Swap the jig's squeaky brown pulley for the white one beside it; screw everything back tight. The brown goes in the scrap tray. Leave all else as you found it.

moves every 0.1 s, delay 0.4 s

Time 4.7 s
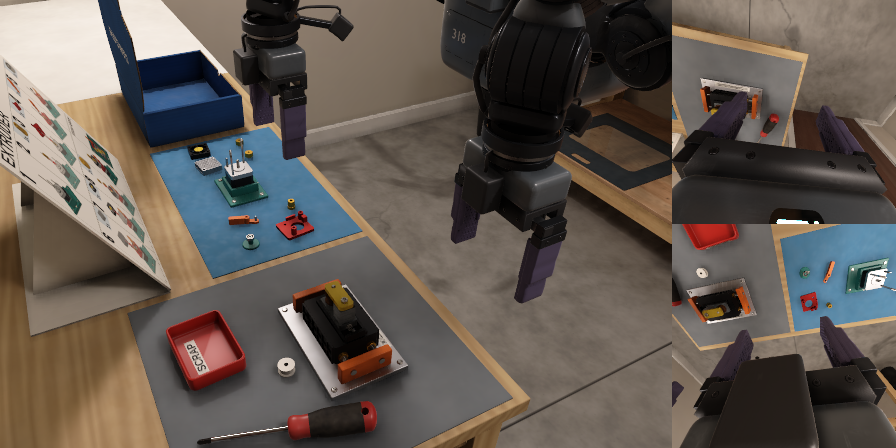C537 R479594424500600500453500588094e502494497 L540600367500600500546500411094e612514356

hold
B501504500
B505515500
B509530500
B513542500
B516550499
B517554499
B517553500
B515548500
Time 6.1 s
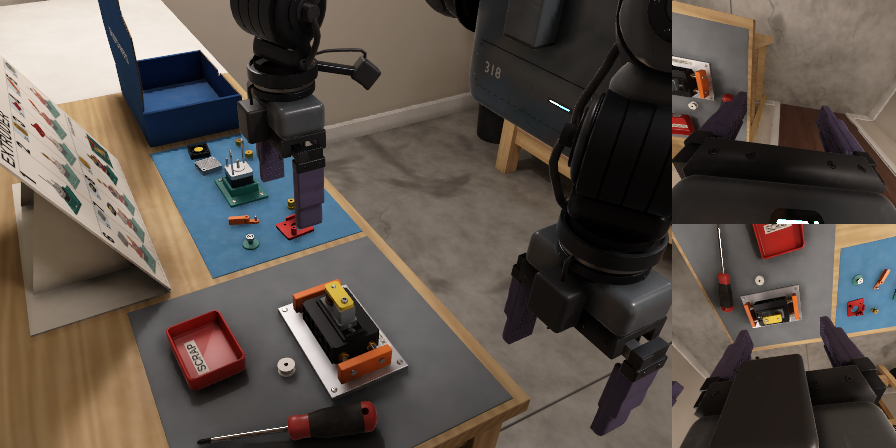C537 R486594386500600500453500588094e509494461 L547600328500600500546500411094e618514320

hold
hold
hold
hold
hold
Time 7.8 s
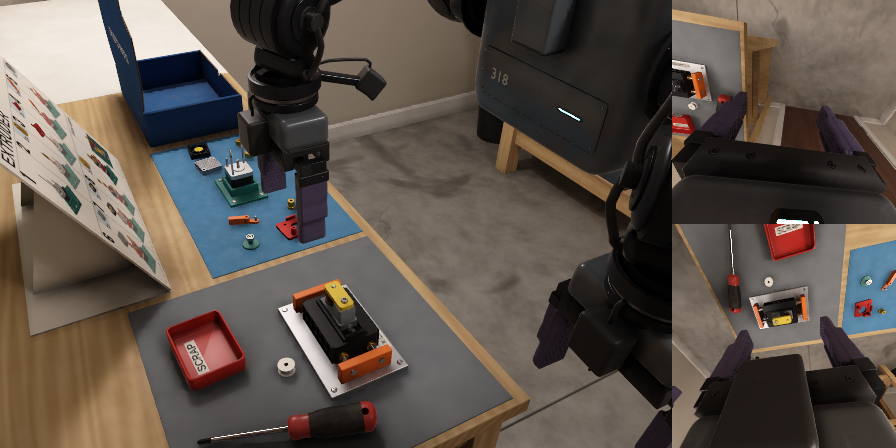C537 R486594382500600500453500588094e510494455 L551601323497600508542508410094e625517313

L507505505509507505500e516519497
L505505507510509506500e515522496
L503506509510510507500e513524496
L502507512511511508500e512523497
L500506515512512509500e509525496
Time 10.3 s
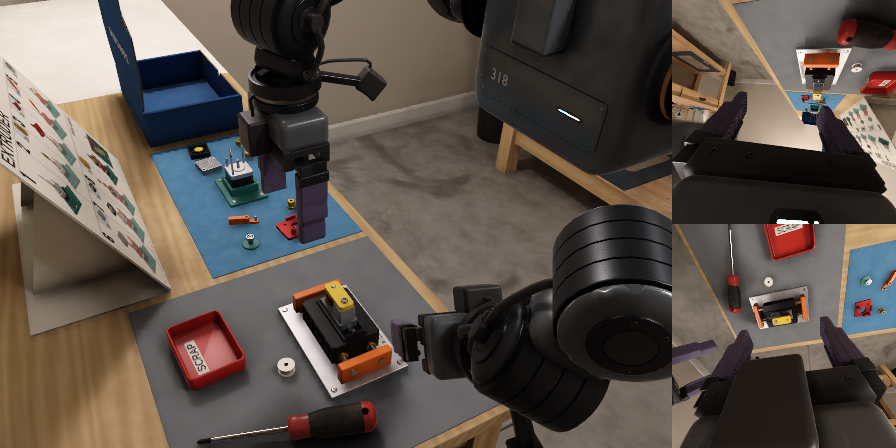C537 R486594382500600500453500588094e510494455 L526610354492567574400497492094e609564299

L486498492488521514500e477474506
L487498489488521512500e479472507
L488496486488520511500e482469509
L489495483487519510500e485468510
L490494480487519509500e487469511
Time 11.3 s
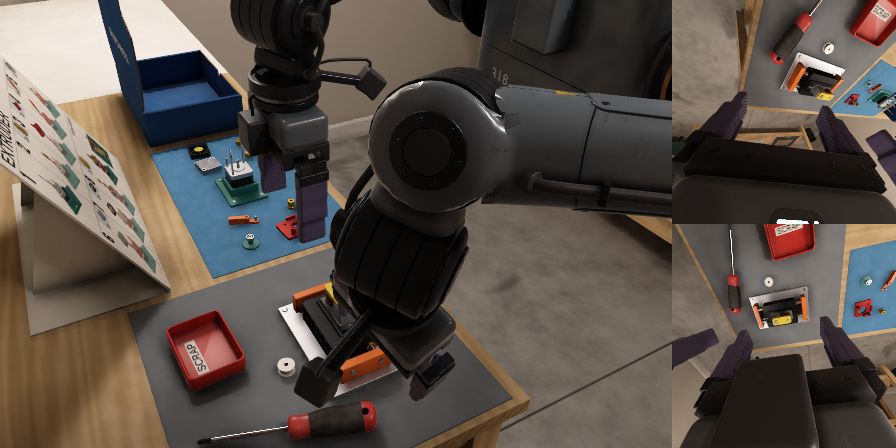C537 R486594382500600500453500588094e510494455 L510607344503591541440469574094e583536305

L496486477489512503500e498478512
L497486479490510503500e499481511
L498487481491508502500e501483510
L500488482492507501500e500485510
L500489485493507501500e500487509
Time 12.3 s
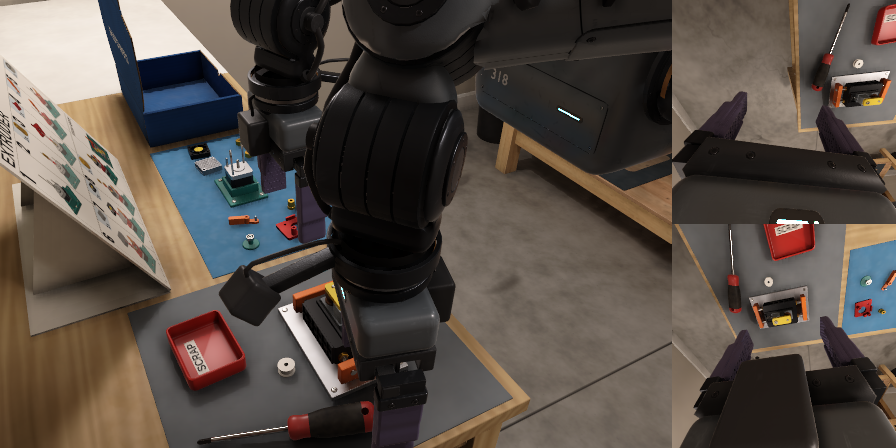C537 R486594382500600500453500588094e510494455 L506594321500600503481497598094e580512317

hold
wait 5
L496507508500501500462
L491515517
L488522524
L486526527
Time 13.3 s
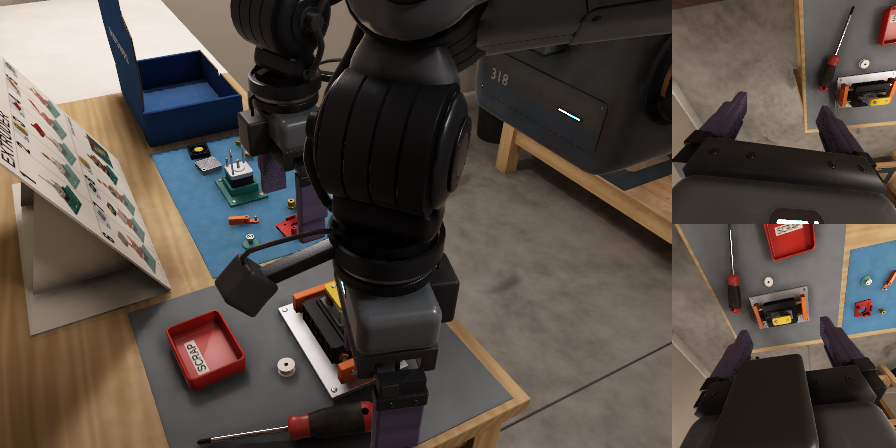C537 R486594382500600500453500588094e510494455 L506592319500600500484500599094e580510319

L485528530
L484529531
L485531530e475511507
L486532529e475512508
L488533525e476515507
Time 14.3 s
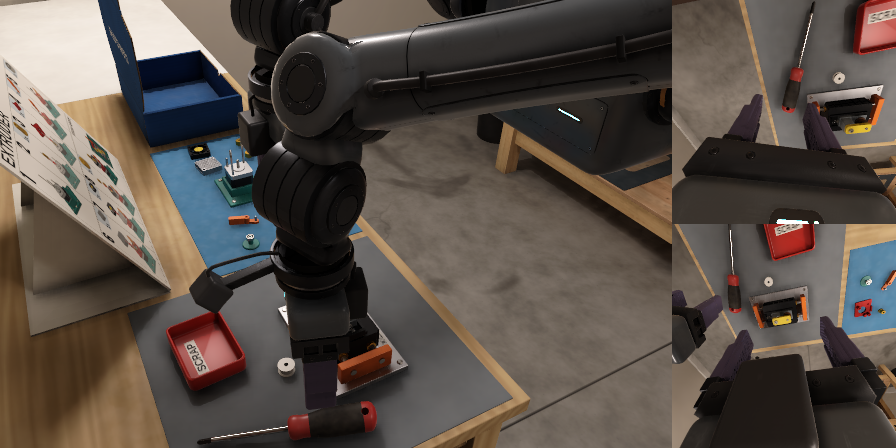C537 R486594382500600500453500588094e510494455 L494617343500600500485500599056e559521323

L501509500e499512495
L500504499
L499501500
hold
hold
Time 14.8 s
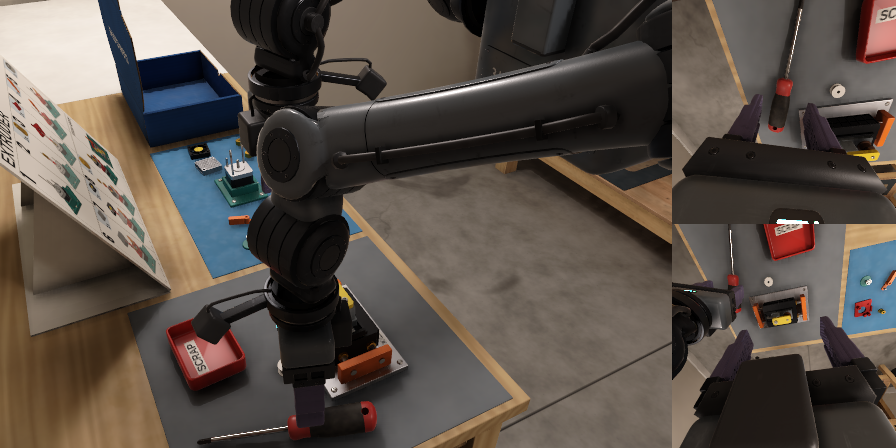C537 R486594382500600500453500588094e510494455 L491633349500600500484500599056e553531323

hold
L500506500500501500500
L499513500
L499518499500501500500
L499520499500501500500
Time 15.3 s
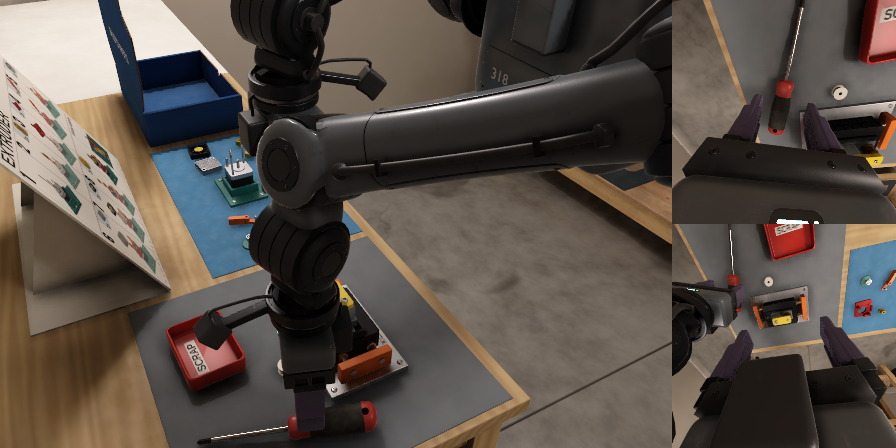C537 R486594382500600500453500588094e510494455 L491634349500600500484500599056e552532322

L500520500500501500500
L500518500
L500514499
L500509500
L500504500
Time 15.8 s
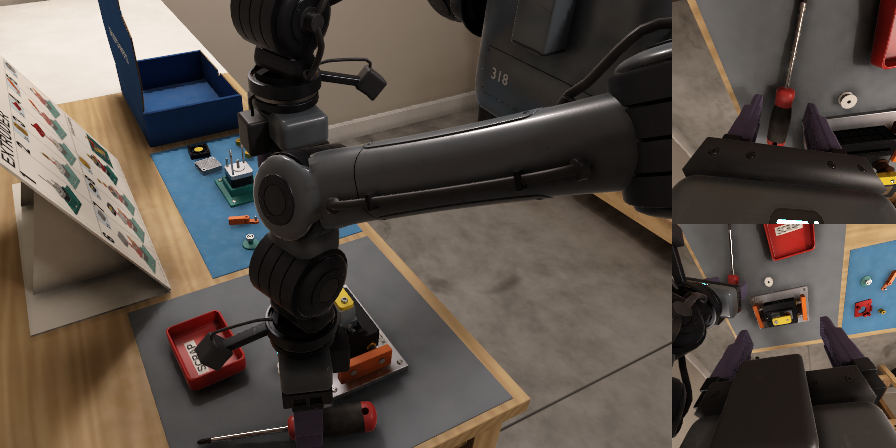C537 R486594382500600500453500588094e510494455 L491642349500600500486500599056e550536322

L500501500
L500500500500500500460
L500500500500500500460
L500500500500500500460
hold
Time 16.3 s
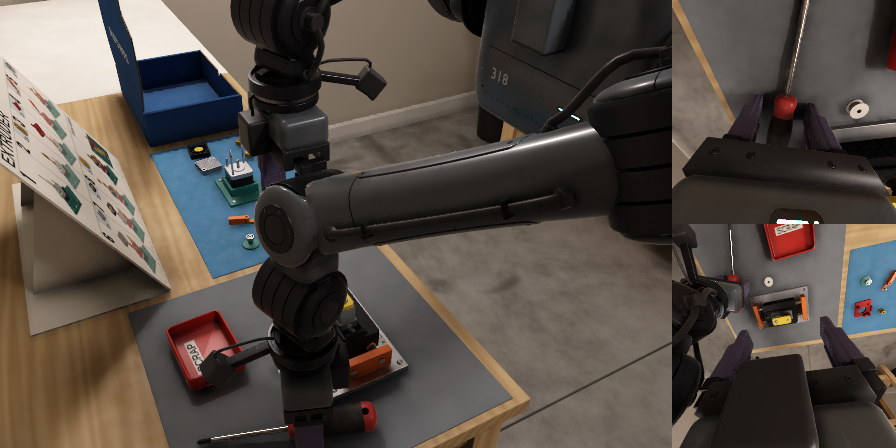C537 R486594382500600500453500588094e510494455 L491648349500600500487500599056e549540322

L500500500500500500460
L500500500500500500464
hold
hold
hold
hold
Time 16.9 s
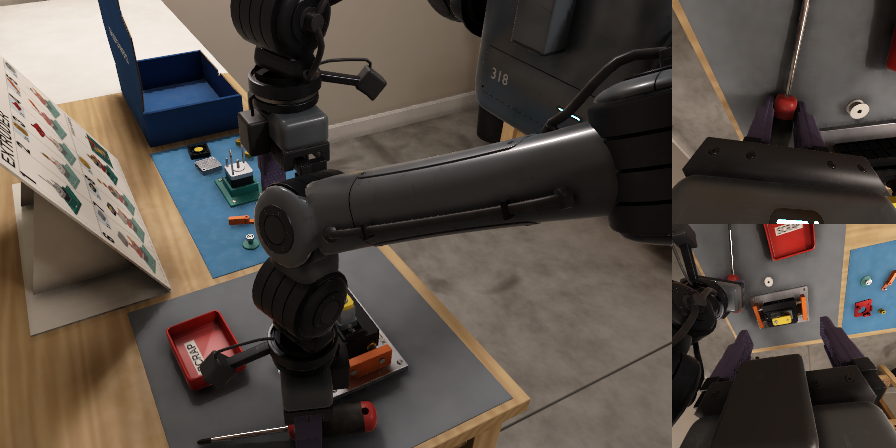C537 R486594382500600500453500588094e510494455 L491648349500600500487500599029e549540322

L500492500
L500483500500498499500
L501477501501494497500
L503475501502490494500
L504474502503485490500
L505475504504481488500
L505476504505479487500e493493510
L506476505506478487500e494493509
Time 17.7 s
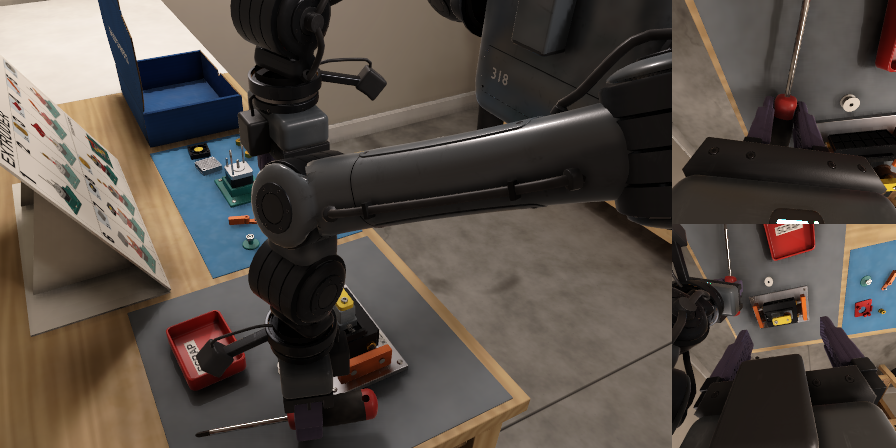C537 R486594382500600500453500588094e510494455 L491642349502600501483500598029e550537322

L506475506507478488500e497492507
L505475506508478489500e500492504
L506476507510478489500e504492500
L508477508511478490500e509495493
L509478510511478491500e516498486
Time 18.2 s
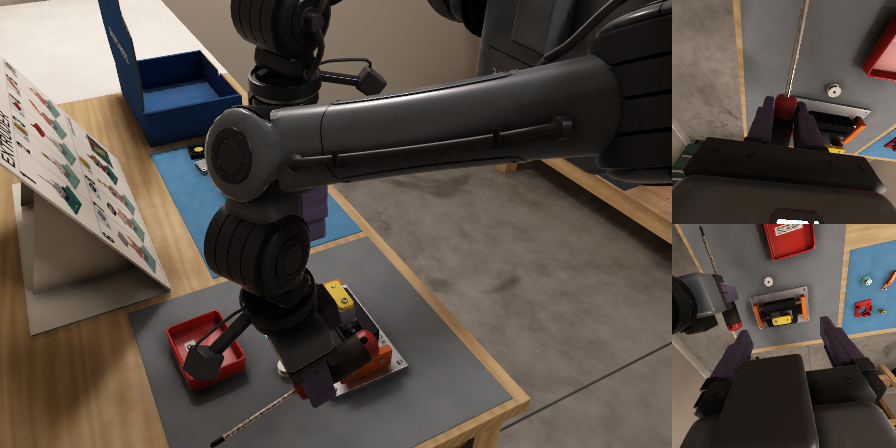C537 R486594382500600500453500588094e510494455 L493629350519597511453499588029e547533326

L509478511512478492500e522502480
L509478512513478493500
L509478512513478494500
L508479511513478495500
L507480510513480497500
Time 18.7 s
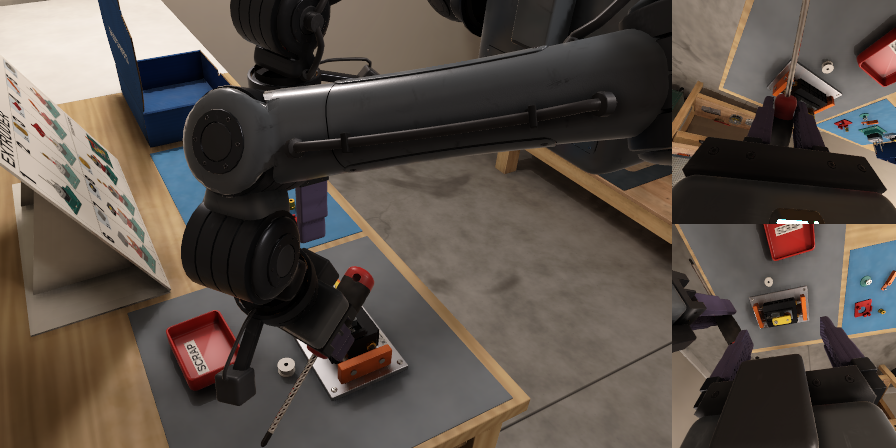C537 R486594382500600500453500588094e510494455 L498615355528587542417499556029e552530324

L506483508511483498500
L504487506509487499500
L501492503505492500500
L500497501502497500500
L500499501
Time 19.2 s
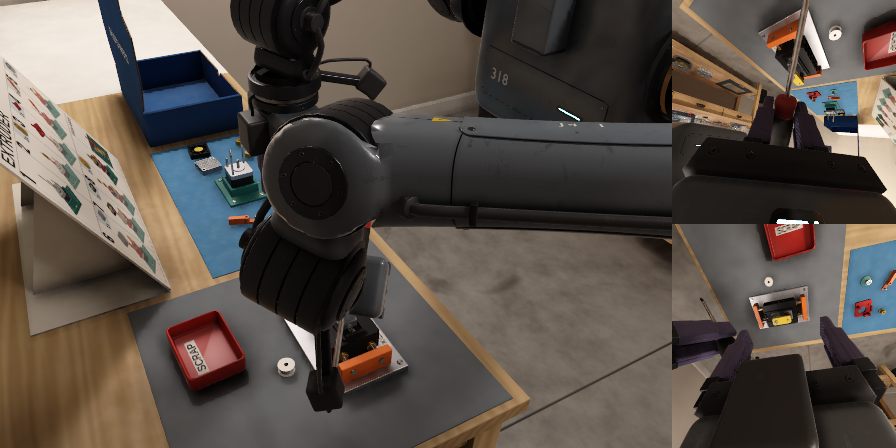C537 R486594382500600500453500588094e510494455 L502603362513571570402500518029e570540308

hold
hold
hold
R501496504502510500460
R503492508504521501500
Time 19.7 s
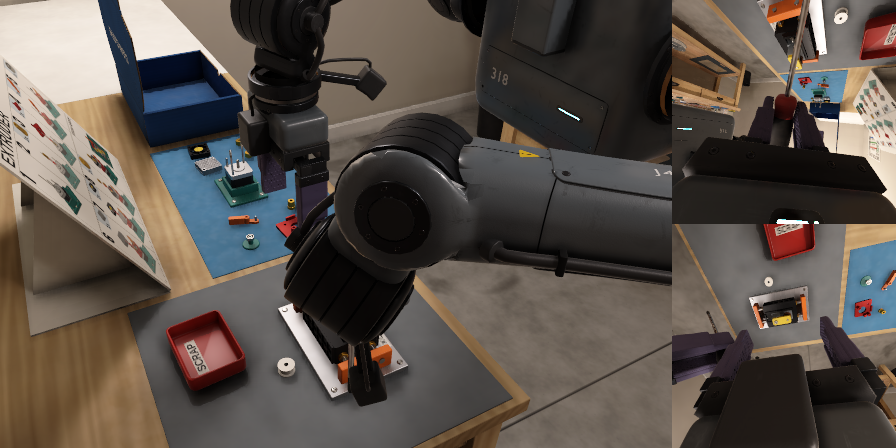C537 R486594382500600500453500588094e510494455 L503599364504564577400500505029e579546304

R505488511505529501500
R506486513506534501500
R506485514507537500500
R507484514507539499500
R507484514507539498500
R508485514507539497500
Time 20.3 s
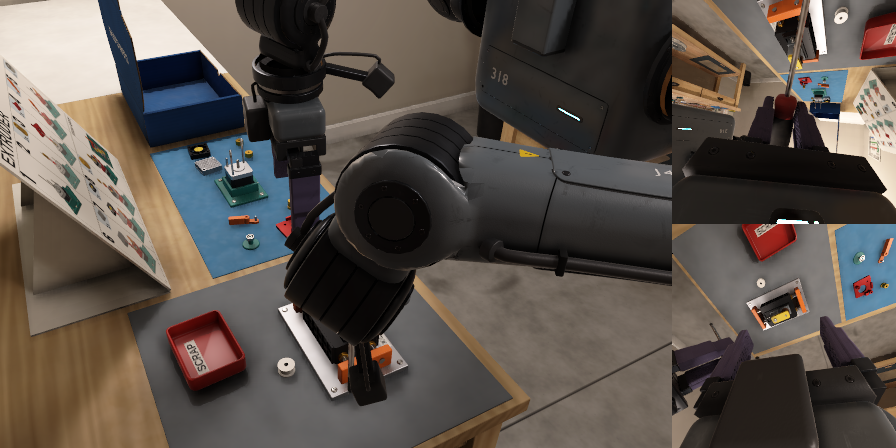C537 R488591385499600505480495598093e510493456 L503599363504564577400500505029e579546304

R509485514506539496500
R509484513505539495500
R508484512505539494500
R508484511504539494500
R509484511503539494500
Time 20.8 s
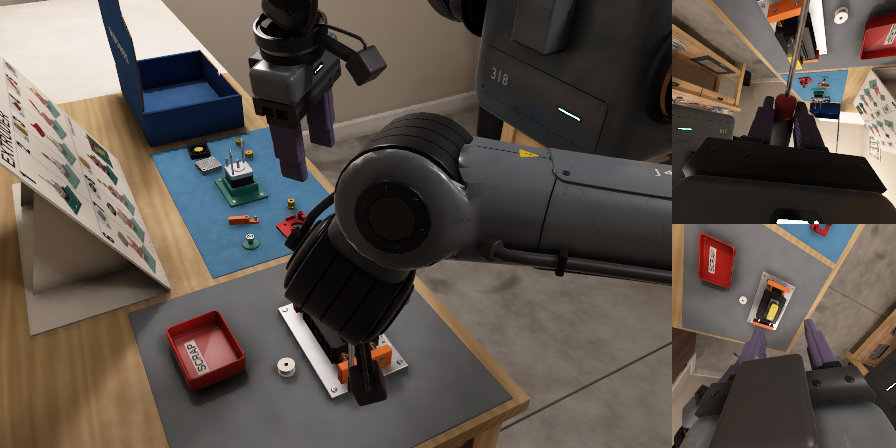C537 R492582393509598515551482584054e508493459 L503599363504564576400500505029e579546304

R508485510503540493500
R508488505502540492500
R508491499500539493500
R507496491499539493500
R506500484498540493500
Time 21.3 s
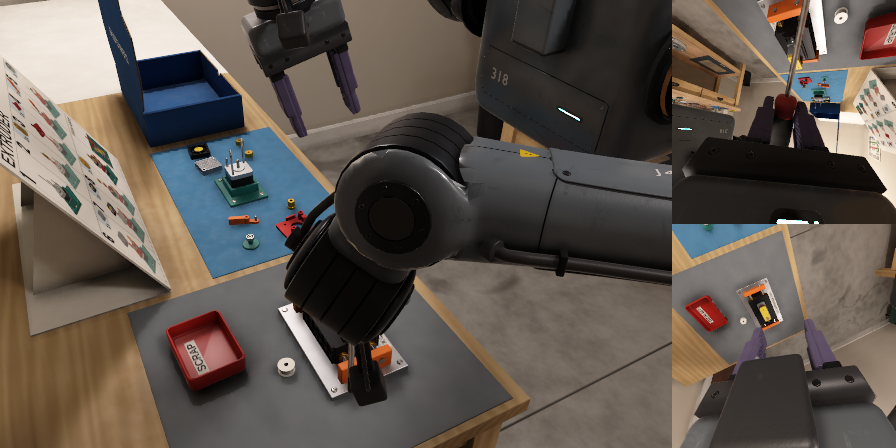C537 R497573399529595507592470526054e494497472 L503599363504564576400500505029e579546304

R506503479497540494500
R506504477496540495500e485525514
R505505477495540495500e490519510
R504505477494539496500e493513505
R504504478494538497500
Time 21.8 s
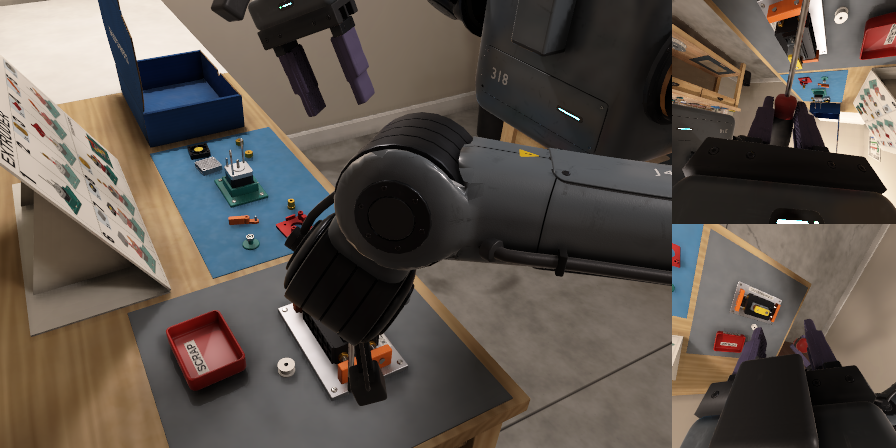C537 R501570397537591480580458457054e477512489 L503599363504564576400500505029e579546304

R503504480494537498500
R502504483494531499500
R501503487496523499500
R500501493498514499500
R500500498
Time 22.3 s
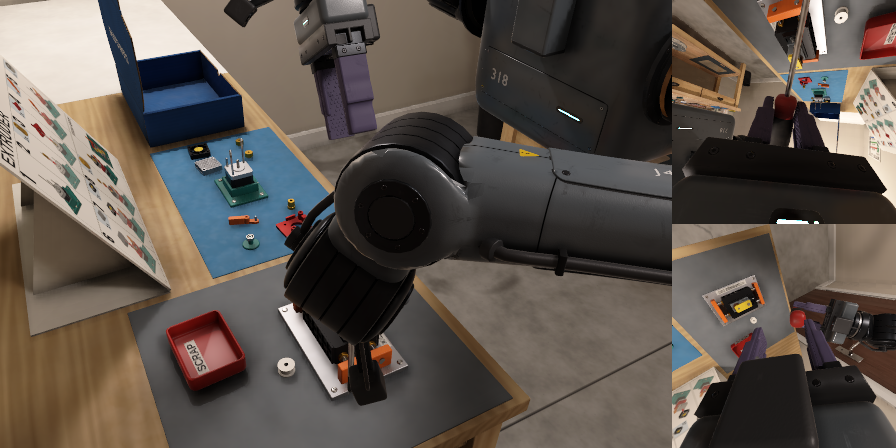C537 R503572385517585449527447420054e472522492 L503599364504564576400500505029e579546304

hold
hold
hold
R500510493
R499520486499500500500
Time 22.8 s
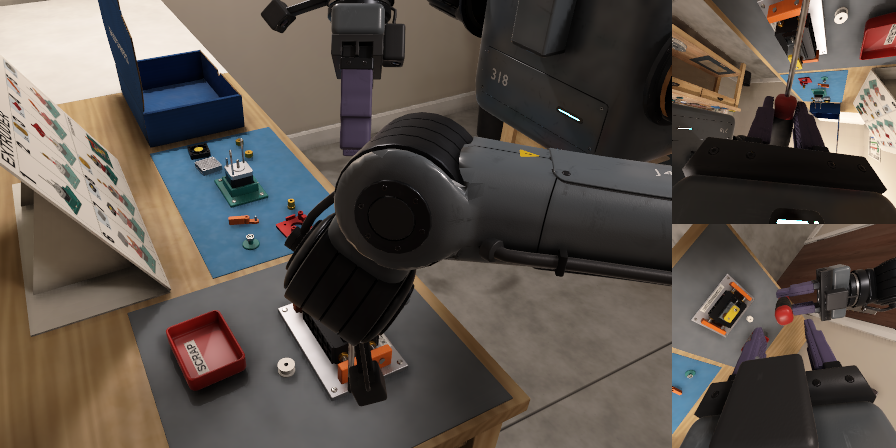C537 R504573379498581441496441419054e473520486 L503599363504564576400500505029e579546304

R499527480e497510481
R500529478
R499529479
R499526481
R499520485
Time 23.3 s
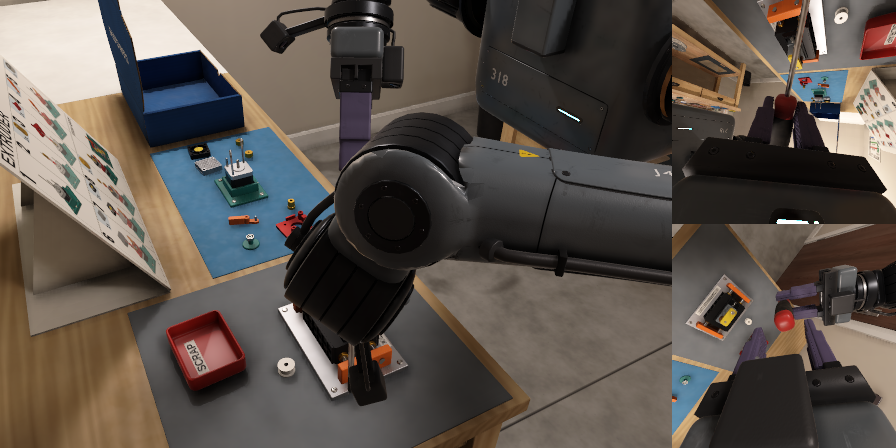C537 R504579375498580441496440420054e472522483 L503599363504564576400500505029e579546304

R500513490
R500507496
R500502499
hold
R500500500500500500460
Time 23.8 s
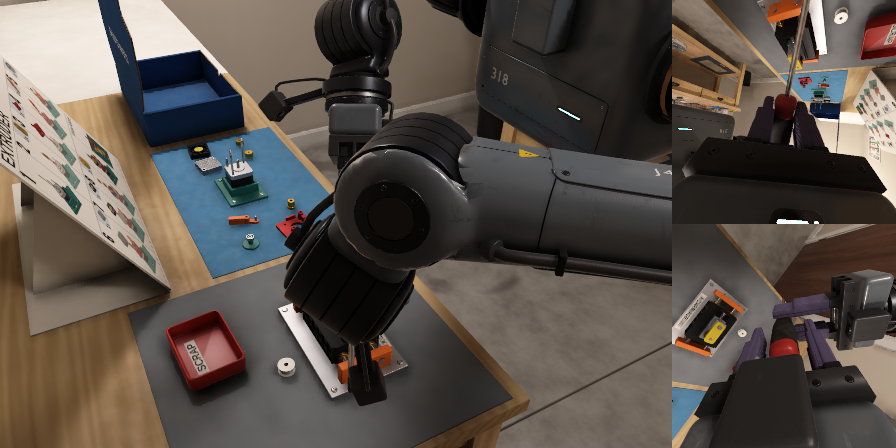C537 R503593364498580441496440420054e471529472 L503599363504564576400500505029e579545304

R500500500500500500460
R500500500500500500460
hold
R500500499500500500460
R500500500500500500469
hold
R500500500
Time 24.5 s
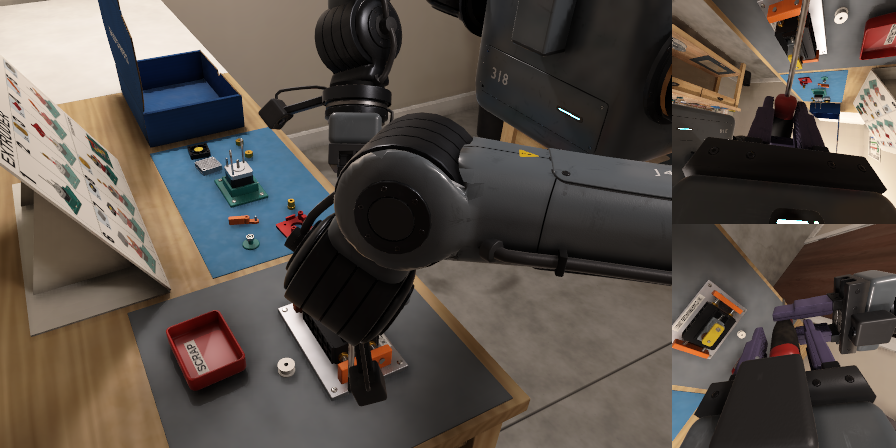C537 R503594364498580440496440420044e471530471 L503599363504564577400500505029e579546304

hold
hold
hold
hold
L500500500500500500521
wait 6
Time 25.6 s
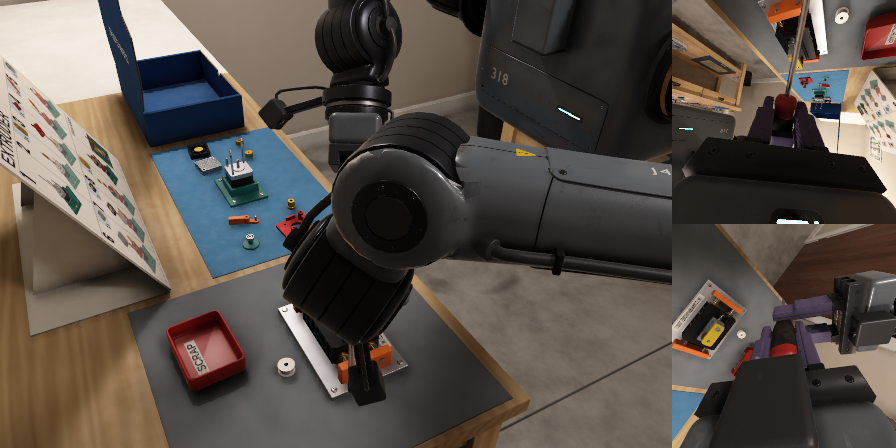C537 R503594364498580440497440420030e471530471 L503599363504564576400500506029e578545304

hold
L500496495
L499489486
R502498501501504500500 L498485480
R505495504505510500500 L499485479
R508493507508516499500 L499489482
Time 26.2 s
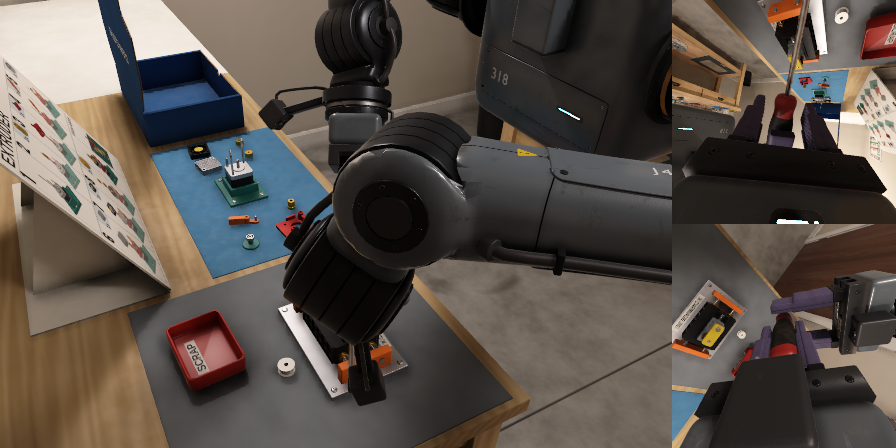C537 R503594364498580440496440420030e471530471 L503599363504564577400500505050e579545304

R510492509510521497500e522475475 L499496487499501501500
R509491510512524496500e529468475 L500503492498504503510
R507490510513526495500e536462478 L500508496496508505500
R503492509512527494500e535466482 L499513500493513509500
R500493510511527493500e532472487 L499517503491519514500
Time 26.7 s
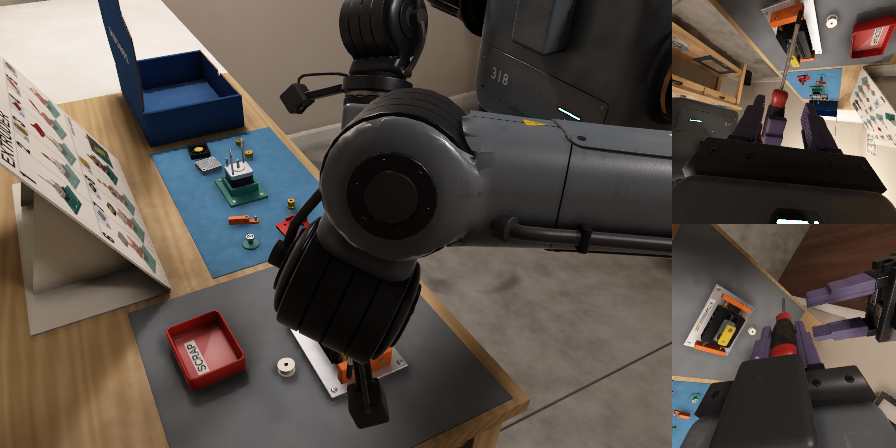C537 R506592366489585449480447417030e475525466 L503592353504564576400500505050e578540305

R497495511511526491500e527478492 L498520505491522517500
R494497512510526490500e517488494 L498521506492522518500e495491505
R491499513508526489500e508493498 L498520506494522519500
R490501515507525489500e501497502 L497520507496523520500
R489502515506523490500e497499505 L497520508498523521500
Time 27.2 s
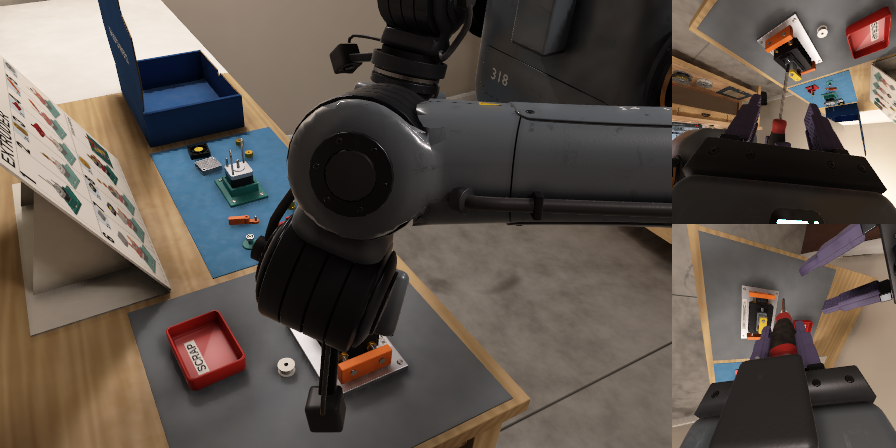C537 R508588372481596478436471429030e492508455 L502599353509574567406484530060e574535308

R490504513504519491500e494501506 L497519508501523520500
R493505509503513494500 L497518508504523520500
R496505505502507497500 L497518509506523520500
R498504502 L498518508507522518500
R499502501500501500500 L498517509509521517500
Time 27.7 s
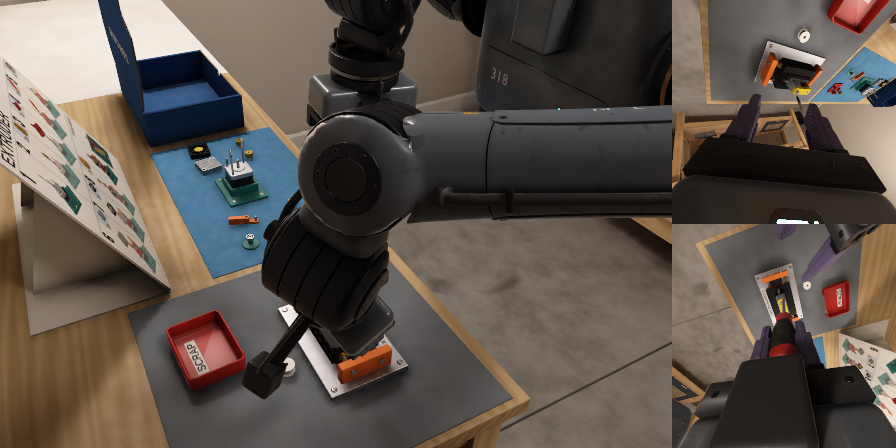C537 R503588379494600497408493462030e496504455 L501609356507582557435460565060e572533309

L498515509510519515500
R500500500 L499512507509516512500
L500507504506511507500
L500503502503505503500
hold
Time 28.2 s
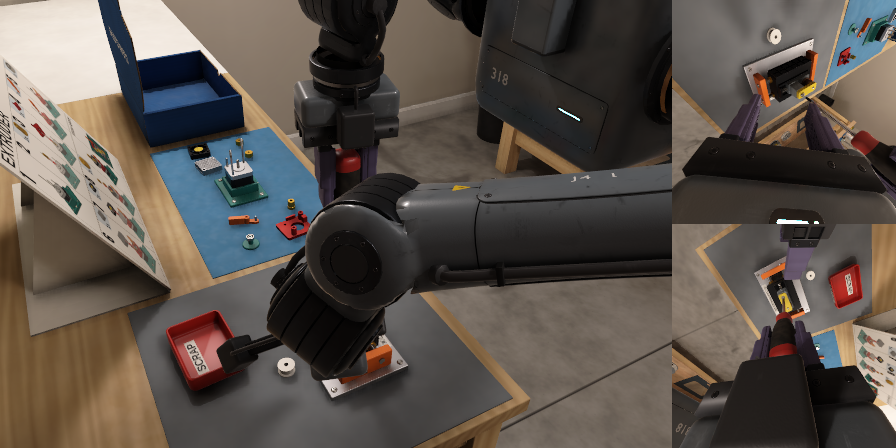C537 R501590381500600500403500475030e494506456 L500620362505575566491435575060e571539308

hold
hold
R500502501
R500504501500500499500
R500504501
R500503500
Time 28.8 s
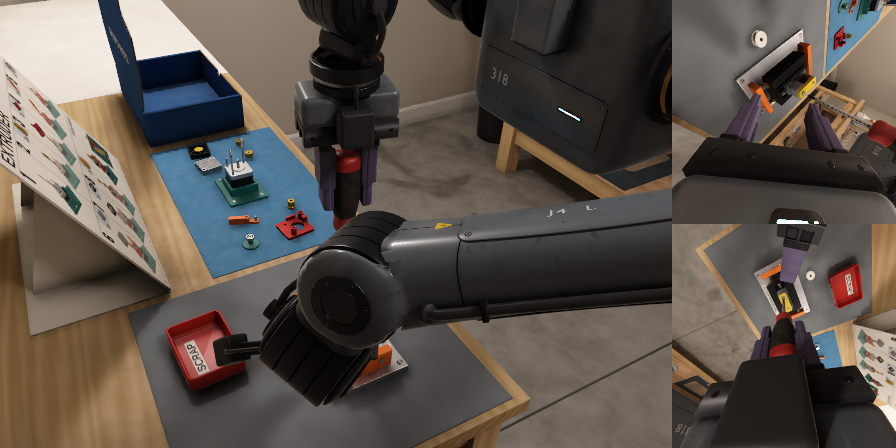C537 R501590381500600500403500474030e494506456 L499623363507570571507429570060e569542308

R500504500
R500505500500499500500
R500504500500493500500
R500504500500486500500
R500504500500482500500
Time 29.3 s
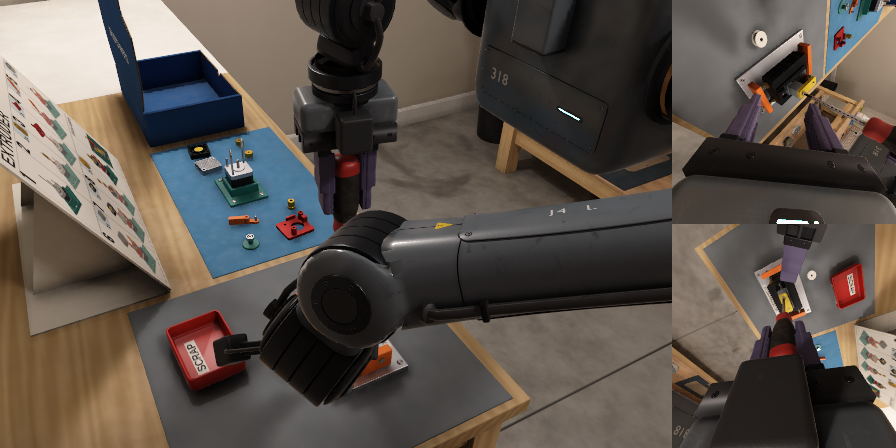C537 R501592382500600500403500474030e493507456 L499622363507571571507429570060e569542308

R500504500499480500500
R500504500499474500500
R500504500500468501500e508493501
R500504500500466501500e510491500
R500504501500464501500e508492501
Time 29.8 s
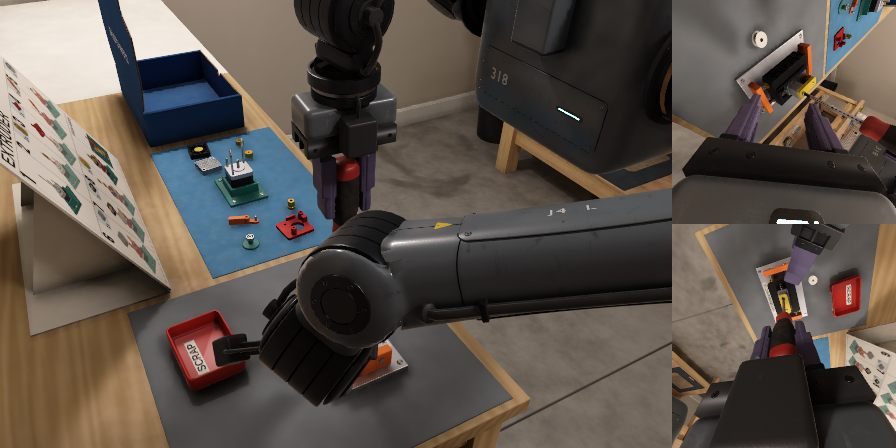C537 R501593382500600500408501461030e493506456 L499622363507571570507429570060e569542308

R499504501499457501500e509491500 L500500500
R499504500500450501500e512490500
R500504499500447501500e514490498
R500504499499446501500e515490499
R500504500499446501500
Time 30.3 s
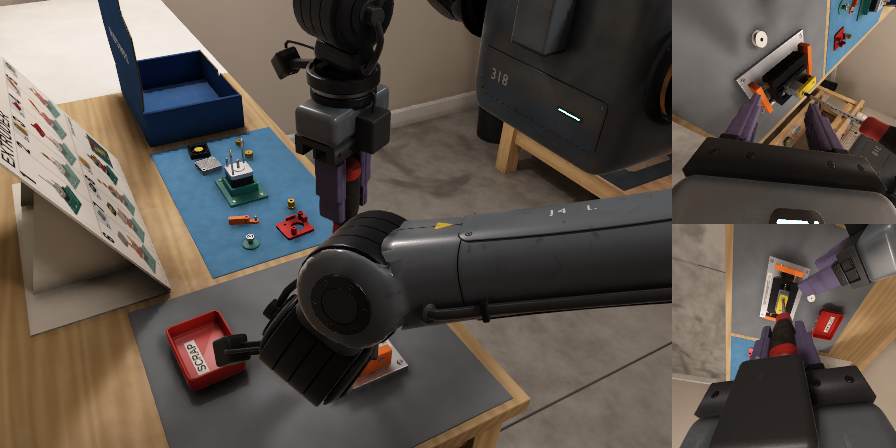C537 R501593381501600500441500419030e497502456 L499622363507571570507429570060e569542308

R500504500499446501500
R500504500499446501500
R501504500499446501500
R501503500499446501500
R501503500499446501500e509496499
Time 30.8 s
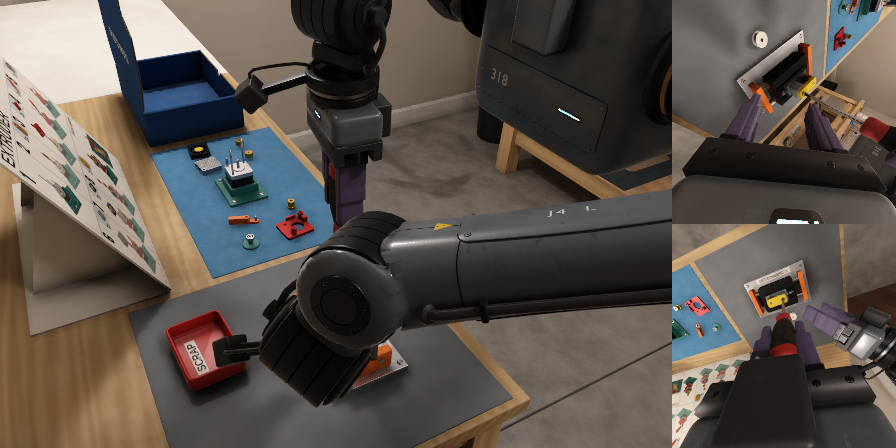C537 R501593381501600500542500409030e505497456 L499623363507571570507429570060e569542308

R500503500499446501500e502499499
R500503500499446500500e500499500
R500503501499446500500e498501500
R500503501499446501500e499501500
R500503501499446501500e500500500
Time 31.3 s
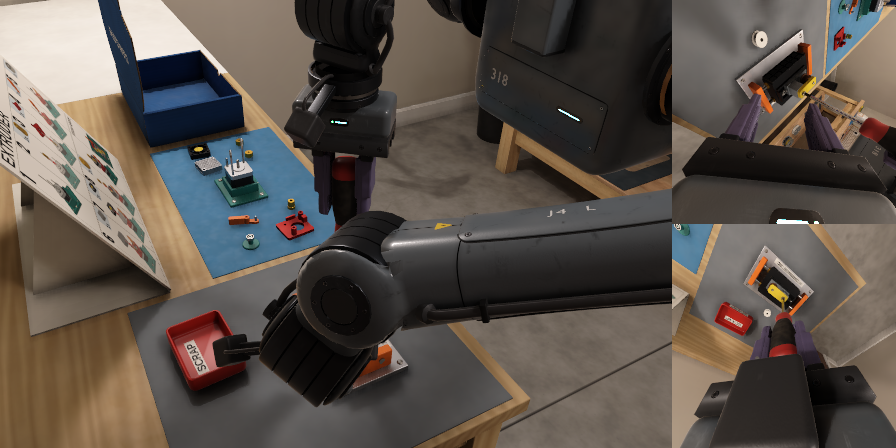C537 R501593381501600500599500488030e511493456 L499623363507571570507429570060e569542308

R499503500499446501500e499501500
R499503500499445501500e499501499
R499503500499446501500
R499503500498446501500e509496499
R499503499498449501500
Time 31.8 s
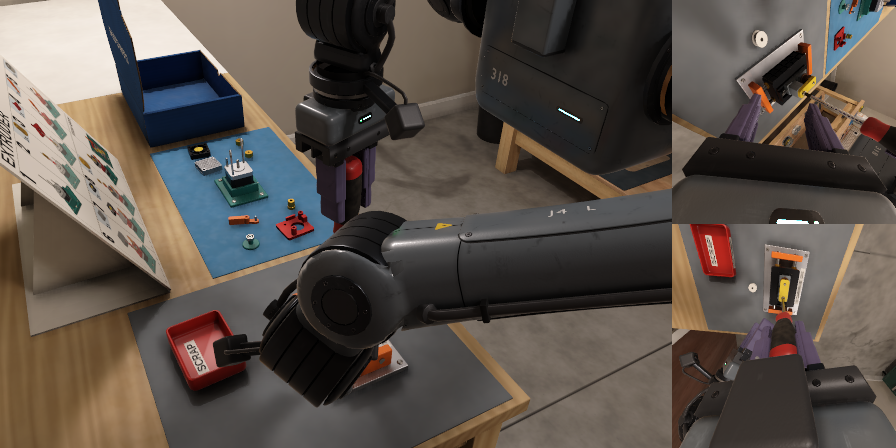C537 R502593381501600500562499579030e511492456 L499622363507571571507429570060e569542308

R500499499499468501500
R500495499499493501500
R500494499499522500500
R499496499499545500500
R499499500500554500500
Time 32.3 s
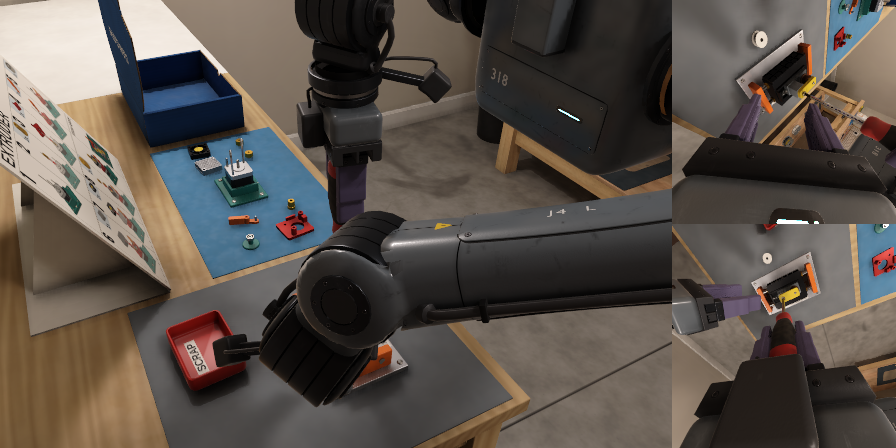C537 R501593381501600501466500594030e515491455 L499623363507571571507429570060e569542308

R500500500501555500500
R500500500501555500500
R500500500500555500500
R500500500500556500500
R500500500500556500500
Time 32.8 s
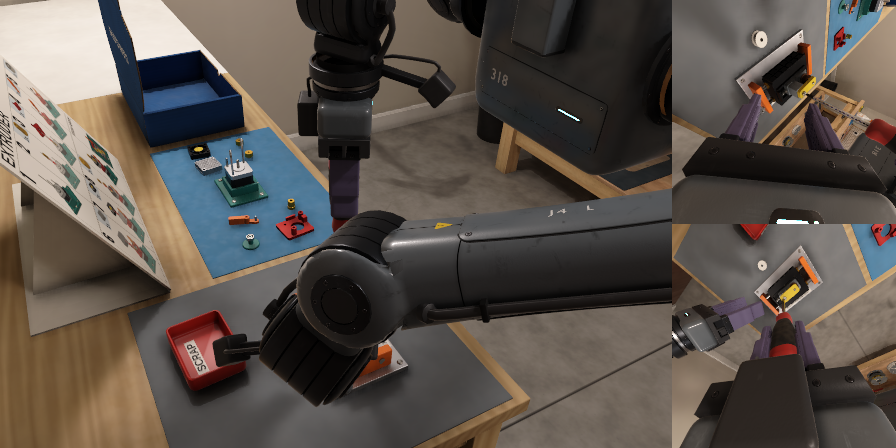C537 R501591381500600499513501599030e511492457 L499622363507571570507429570060e569542308

R500501500501555500500e487510498
R499500500501555500500
R499500500500556500500
R500500500500556500500e488511499
R500500500501555500500e493507499
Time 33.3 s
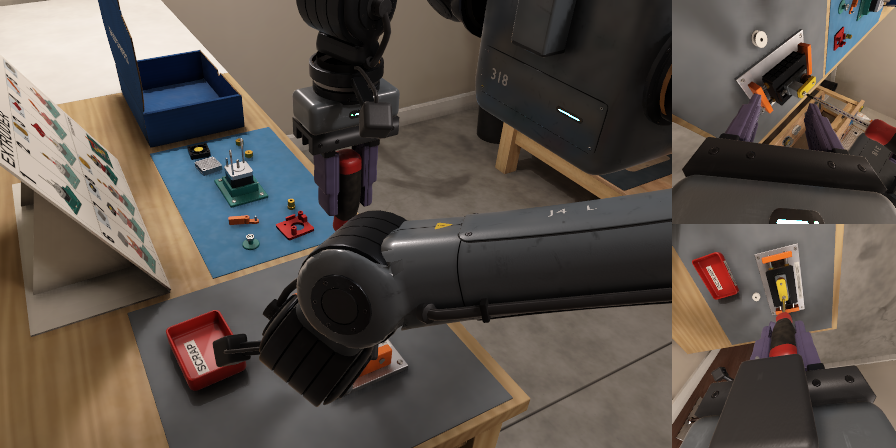C537 R501591381500600500593500536030e502498457 L499622363507571570507429570060e569542308

R500500500500556500500
R500501500500556500500e490511499
R499500500501556500500e495506500
R500500500501555499500e498503500
R500500501500555500500e500499501
